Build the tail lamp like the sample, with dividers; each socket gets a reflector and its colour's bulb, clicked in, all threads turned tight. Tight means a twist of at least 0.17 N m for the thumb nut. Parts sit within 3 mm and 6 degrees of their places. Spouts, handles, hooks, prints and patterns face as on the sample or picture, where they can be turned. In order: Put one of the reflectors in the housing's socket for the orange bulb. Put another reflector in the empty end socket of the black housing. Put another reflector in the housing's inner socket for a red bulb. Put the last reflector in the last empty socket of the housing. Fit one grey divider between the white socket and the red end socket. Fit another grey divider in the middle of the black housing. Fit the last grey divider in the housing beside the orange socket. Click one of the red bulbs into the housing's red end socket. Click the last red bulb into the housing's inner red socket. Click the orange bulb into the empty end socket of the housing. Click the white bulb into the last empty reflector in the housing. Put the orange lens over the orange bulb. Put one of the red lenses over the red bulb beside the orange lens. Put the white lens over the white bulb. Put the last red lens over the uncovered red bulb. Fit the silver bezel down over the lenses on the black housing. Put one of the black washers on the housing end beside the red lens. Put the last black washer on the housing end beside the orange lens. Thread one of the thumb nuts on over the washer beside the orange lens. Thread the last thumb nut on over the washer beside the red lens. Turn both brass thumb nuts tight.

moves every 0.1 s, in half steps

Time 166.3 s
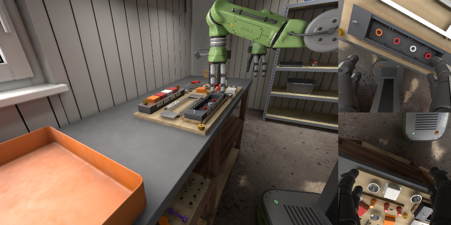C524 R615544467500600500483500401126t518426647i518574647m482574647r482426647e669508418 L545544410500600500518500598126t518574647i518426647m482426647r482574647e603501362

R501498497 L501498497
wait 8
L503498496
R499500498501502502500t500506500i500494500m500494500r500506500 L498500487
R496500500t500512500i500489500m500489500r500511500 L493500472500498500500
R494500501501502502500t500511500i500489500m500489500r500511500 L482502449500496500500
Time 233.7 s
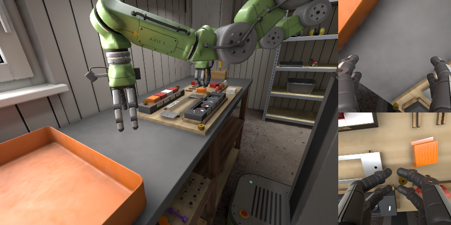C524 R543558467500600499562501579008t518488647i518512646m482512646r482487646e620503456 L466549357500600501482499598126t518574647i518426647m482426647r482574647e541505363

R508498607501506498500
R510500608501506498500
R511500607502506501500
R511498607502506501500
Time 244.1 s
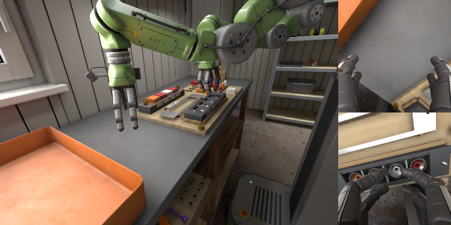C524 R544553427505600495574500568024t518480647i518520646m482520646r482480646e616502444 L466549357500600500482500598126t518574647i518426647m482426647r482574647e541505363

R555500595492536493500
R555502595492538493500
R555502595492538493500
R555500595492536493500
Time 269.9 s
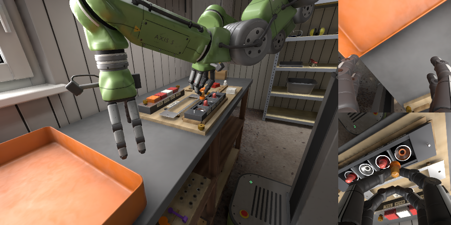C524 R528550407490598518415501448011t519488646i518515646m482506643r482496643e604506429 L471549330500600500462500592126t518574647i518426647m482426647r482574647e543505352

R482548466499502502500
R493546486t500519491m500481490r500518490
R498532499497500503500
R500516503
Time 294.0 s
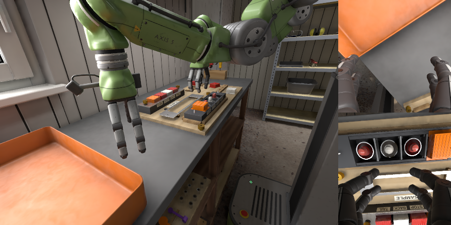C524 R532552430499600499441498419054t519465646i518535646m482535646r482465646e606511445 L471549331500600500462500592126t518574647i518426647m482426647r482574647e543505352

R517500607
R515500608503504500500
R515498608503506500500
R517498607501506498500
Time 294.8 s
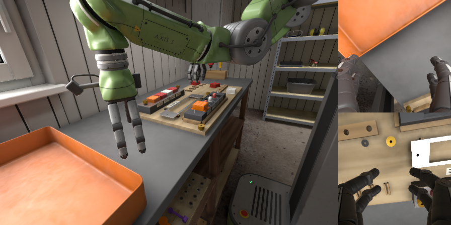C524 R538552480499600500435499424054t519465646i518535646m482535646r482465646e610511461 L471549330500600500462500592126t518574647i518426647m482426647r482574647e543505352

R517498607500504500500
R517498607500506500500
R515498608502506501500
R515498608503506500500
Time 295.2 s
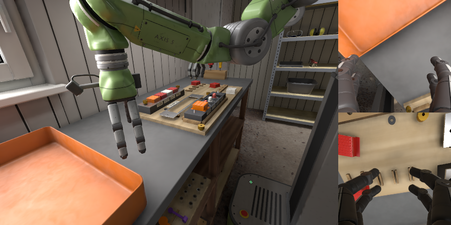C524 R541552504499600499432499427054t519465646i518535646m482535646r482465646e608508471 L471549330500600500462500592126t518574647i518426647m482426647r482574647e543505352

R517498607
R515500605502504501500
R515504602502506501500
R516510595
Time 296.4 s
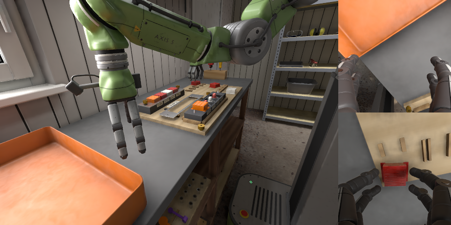C524 R545563538499600500428500430054t519465646i518535646m482535646r482465646e605501488 L471549330500600500462500592126t518574647i518426647m482426647r482574647e543505352

R503506500
R501514498
R501518498
R503520500
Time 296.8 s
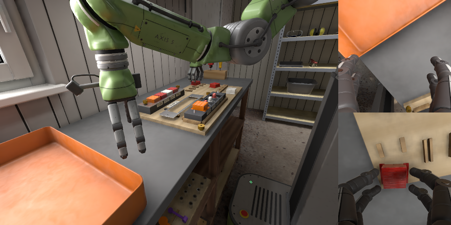C524 R545566538500600500428500430054t519465646i518535646m482535646r482465646e605501488 L471549330500600500462500592126t518574647i518426647m482426647r482574647e543505352

R504518501
R503512500500500500500
R503506500
hold
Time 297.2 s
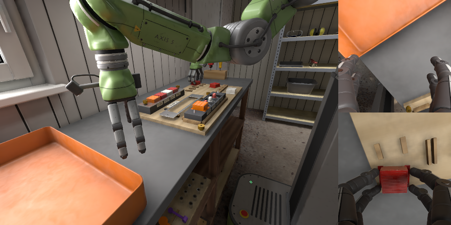C524 R545569538500600500428500430054t519465646i518535646m482535646r482465646e604501489 L471549330500600500462500592126t518574647i518426647m482426647r482574647e543505352

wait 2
Rt500504500i500496500m500495500r500505500
hold
Rt500504500i500496500
Rt500504500i500496500m500495500r500505500
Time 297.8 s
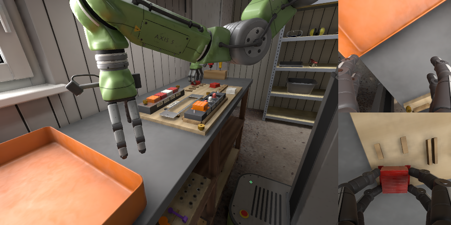C524 R545569538500600500428500430047t519469646i518532646m482531646r482469646e605501489 L471549330500600500462500592126t518574647i518426647m482426647r482574647e543505352

Rt500504500i500496500m500500501r500500501
Rt500501500i500498500m500498500r500502500
Rt500505499i500492499m500491498r500509498
Rt500509498i500485497m500483496r500516496
Rt500511497i500483496m500482495r500518495
hold
Rm500484496
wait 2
R503486500
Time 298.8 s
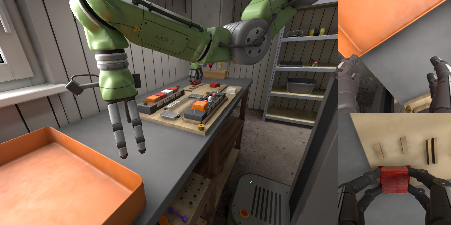C524 R545569538500600500428500430044t519470646i518530646m482530646r482470646e604501489 L471549330500600500462500592126t518574647i518426647m482426647r482574647e543505352

R503470500
R502450494
R502434483500498500500
R500434460500488500500
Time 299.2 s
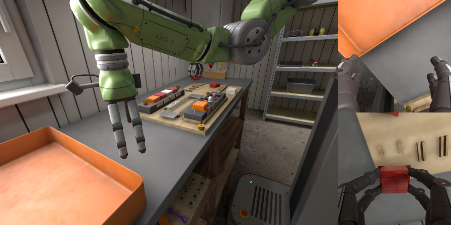C524 R545559536499600500429500430044t519470646i518530646m482530646r482470646e605501487 L471549331500600500462500592126t518574647i518426647m482426647r482574647e543505352

R498446438500478500500
R497468421500470497500
R496486412500464497500
R496496410498462499500
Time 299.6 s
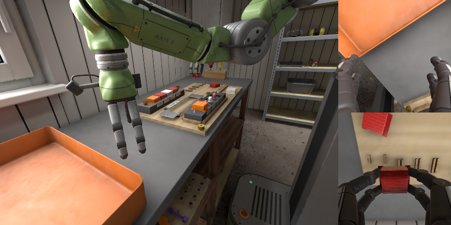C524 R543551518500600501448501415044t519470646i518530646m482530646r482470646e607505479 L471549330500600500462500592126t518574647i518426647m482426647r482574647e543505352

R496500410497462500500
R496500410497462500500
R497500408498460499500
R497500408500462500500
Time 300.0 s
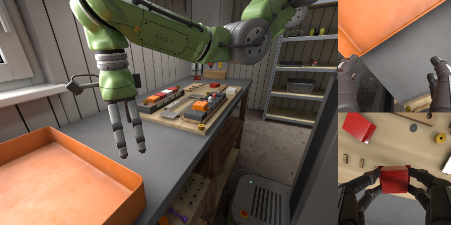C524 R542551498500600501475501403044t519470646i518530646m482530646r482470646e610509469 L471549330500600500462500592126t518574647i518426647m482426647r482574647e543505352

R496500410500462500500
R496498410498462499500
R496498412498462499500
R496500412497462500500
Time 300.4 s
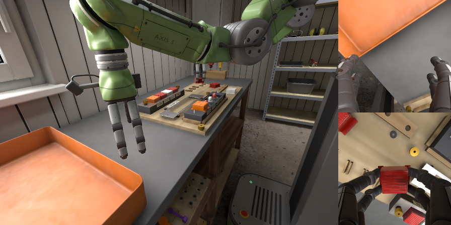C524 R541551478500600501504501400044t519470646i518530646m482530646r482470646e612510461 L471549330500600500462500592126t518574647i518426647m482426647r482574647e543505352

R498500411497462500500
R498498411499462502500
R496498410500462500500
R496498410500462500500
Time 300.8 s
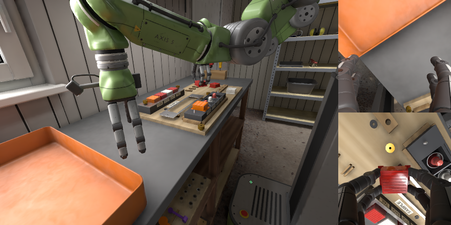C524 R539551458500600501532501405044t519470646i518530646m482530646r482470646e613511454 L471549330500600500462500592126t518574647i518426647m482426647r482574647e543505352

R498500411497462500500
R496500412497464500500
R495498411499464502500
R496498410499462502500
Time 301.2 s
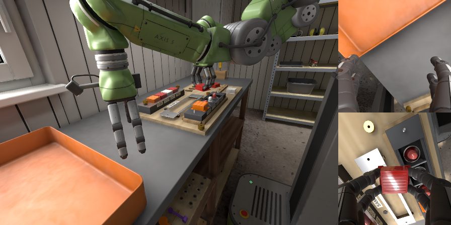C524 R538551438500600500558500418044t519470646i518530646m482530646r482470646e612510447 L471549330500600500462500592126t518574647i518426647m482426647r482574647e543505352

R498498411498462499500
R498498411498462499500
R496500412499462502500
R499514425499470502500
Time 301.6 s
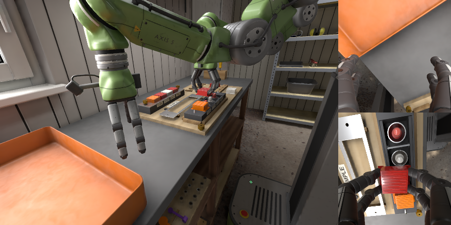C524 R537552419500600500578500438044t519470646i518530646m482530646r482470646e609508440 L471549330500600500462500592126t518574647i518426647m482426647r482574647e543505352

R500528442499478502500
R502532467499488502500
R501528490
R503516500
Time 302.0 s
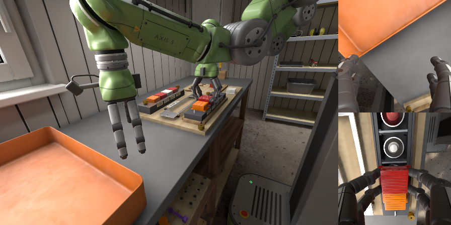C524 R536559412500600500583500444044t519470646i518530646m482530646r482470646e609509437 L471549330500600500462500592126t518574647i518426647m482426647r482574647e543505352

hold
hold
hold
R502502501
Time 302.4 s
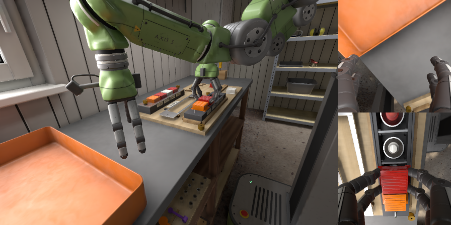C524 R536559412500600500583500444044t519470646i518530646m482530646r482470646e609509437 L471549330500600500462500592126t518574647i518426647m482426647r482574647e543505352

R503506503498498499500
R503506503
R503506503
hold
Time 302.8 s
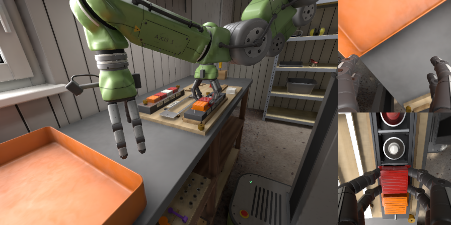C524 R536561413501600499583499445044t519470646i518530646m482530646r482470646e609510437 L471549330500600500462500592126t518574647i518426647m482426647r482574647e543505352

hold
R503498500
hold
Rt500508498i500488497m500488497r500512497
R503500500t500503499i500496499m500496499r500504499
Rt500499500i500501500m500501500r500499500
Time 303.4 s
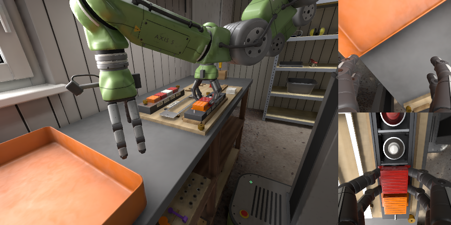C524 R536561412501600499583499445044t519470646i518530646m482530646r482470646e609510437 L471549330500600500462500592126t518574647i518426647m482426647r482574647e543505352

Rt500499500i500501500m500501500r500499500
Rt500498500i500502500m500502500r500498500
R502496501t500498500i500502500m500502500r500498500
R502492501t500496500i500504500m500504500r500497500
R503482500t500498500r500497500
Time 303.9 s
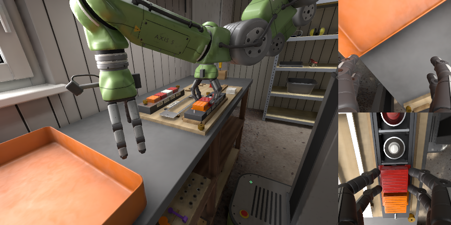C524 R536560412501600499583499445051t519466646i518533646m482533646r482467646e609509437 L471549330500600500462500592126t518574647i518426647m482426647r482574647e543505352

R507474504500502500500t500498500
R520470520500512500500
R534470540502526501500
R553480561500542500500
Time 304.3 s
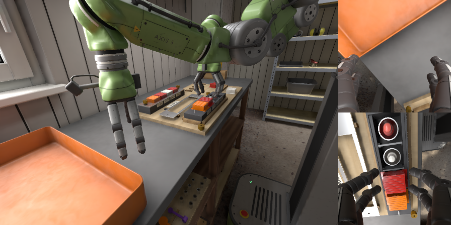C524 R541554418500600500575500434055t519465646i518535646m482535646r482465646e612510439 L471549330500600500462500592126t518574647i518426647m482426647r482574647e543505352

R567492576500554500500
R571500583501560498500
R571502583501560498500
R571502583501560498500
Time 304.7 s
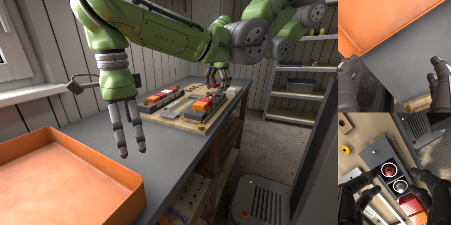C524 R556553436499600499540500408055t519465646i518535646m482535646r482465646e627515447 L471549331500600500462500592126t518574647i518426647m482426647r482574647e543505352

R570500584501560498500e570498523 Le497498497
R570500584501562498500e572486517 Le498500499
R573502584501562498500e569490512
R573502584501560498500e563498504
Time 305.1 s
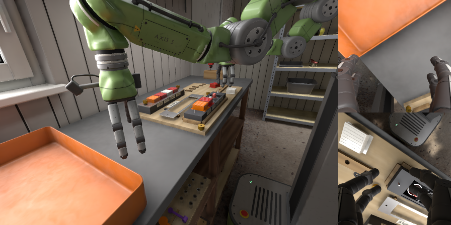C524 R571553454499600499495499400055t519465646i518535646m482535646r482465646e643514451 L471549330500600500462500592126t518574647i518426647m482426647r482574647e543505352

R571502583501560498500e557500499
R570502581501560498500e552494492
R567508579501556498500e544496485
R554526563501542498500e533504486
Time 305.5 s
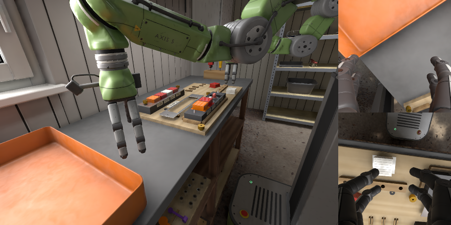C524 R583554469499600499458499409055t519465646i518535646m482535646r482465646e655514449 L471549330500600500462500592126t518574647i518426647m482426647r482574647e543504352

R539542544501526498500
R522540524501514498500
R509530508
R503518500
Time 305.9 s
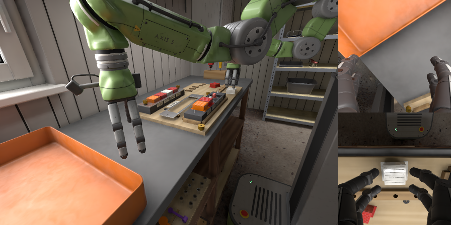C524 R588562475500600499447500415055t519465646i518535646m482535646r482465646e658516447 L471549330500600500462500592126t518574647i518426647m482426647r482574647e543504352

R503506500
hold
hold
R503506500
R503514500
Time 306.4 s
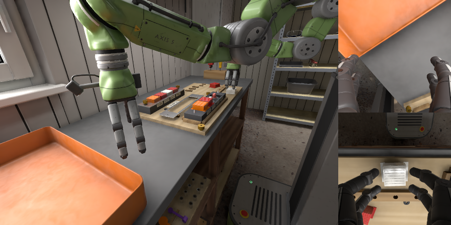C524 R588563475500600500447500415055t519465646i518535646m482535646r482465646e658517447 L471549330500600500462500592126t518574647i518426647m482426647r482574647e543504352

R504520501500498500500
R503520503
R503518500
R503514500
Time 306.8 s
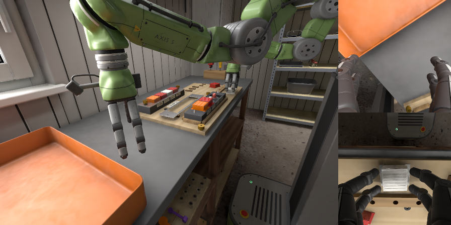C524 R588568475500600500448500415055t519465646i518535646m482535646r482465646e659518447 L471549330500600500462500592126t518574647i518426647m482426647r482574647e543504352

R503508500
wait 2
Rt500502500i500498500m500497500r500502500
Rt500504500i500495500m500495500r500505500
hold
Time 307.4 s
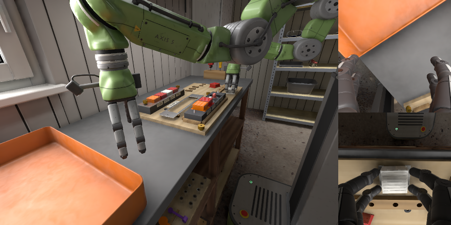C524 R588569475500600500448500415052t519466646i518534646m482533646r482466646e659518447 L471549330500600500462500592126t518574647i518426647m482426647r482574647e543504352

Rt500504500i500495500m500495500r500505500
Rt500504500i500495500m500495500r500505500
Rt500500501i500499500m500499500r500501500
Rt500504500i500493499m500493499r500507499
Rt500509498i500486497m500486497r500514497
Rt500512496i500483495m500482495r500518495
Rt500511497
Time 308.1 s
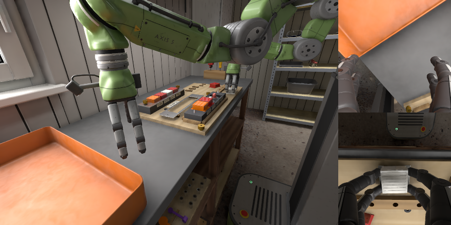C524 R588569475500600500448500415044t519470646i518530646m482530647r482470646e659518447 L471549330500600500462500592126t518574647i518426647m482426647r482574647e543504352

hold
Ri500484496
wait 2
R502488501
R502472501
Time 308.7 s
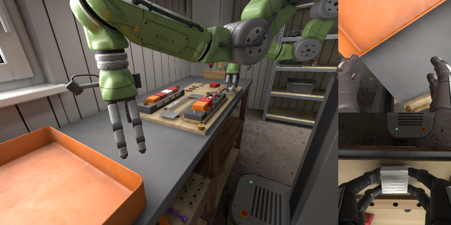C524 R588568475500600500448500415044t519470646i518529646m482529646r482470646e659518447 L471549330500600500462500592126t518574647i518426647m482426647r482574647e543504352

R498450496
R493434486500498500500
R475434468500480500500
R456448449500458500500
